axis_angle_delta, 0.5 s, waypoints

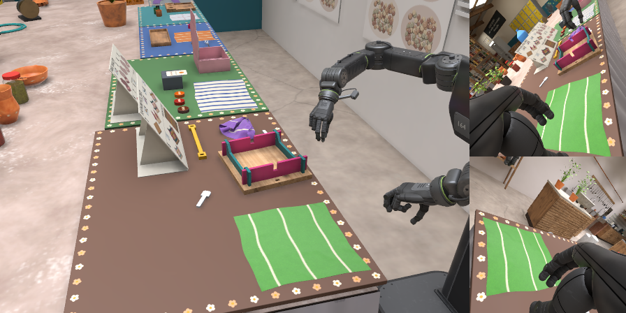R 479 -246 213, 8 15 -99, 69 71 16, 26, tips 12 20 105, 20 59 106, 6 59 106, -8 34 56, -18 33 50. L 470 188 231, 10 -14 -98, -57 81 -18, 44, tips 13 -11 105, 20 -67 105, 5 -68 105, -8 -34 55, -19 -34 49. Base. Camera 1014 822 851, -18 -83 -52, -97 23 -2

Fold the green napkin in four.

right position: -1.1 5.1 2.0; rotation: -0.08 -0.30 0.95 9.0; gripper: 2.6; thumb: 0.0 0.1 0.0; middle: 0.0 0.0 0.0; ring: 0.0 0.0 -0.1; little: 0.0 0.0 0.0
left position: 0.0 0.0 0.0; gripper: 4.4; thumb: 0.0 0.0 0.0; index: 0.0 0.0 0.0; ring: 0.0 0.0 -0.1; little: 0.0 0.0 -0.1
base: 0.0 0.0 0.0
